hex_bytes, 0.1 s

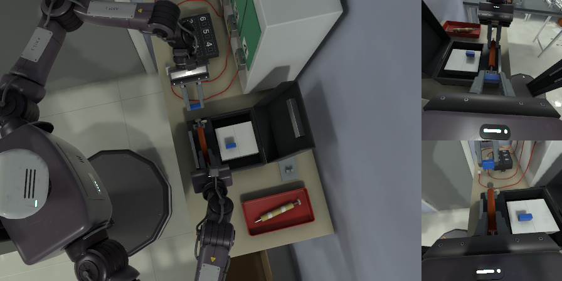R 0 1139 147, -18 58 79, 98 0 22, 17. L -32 1100 291, 18 57 -80, -98 0 -22, 31. Base. Camera 1248, 1 99 16, 100 -1 0

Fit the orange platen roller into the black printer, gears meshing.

7E0801816800800800FFF800800800800800800FFF800800800
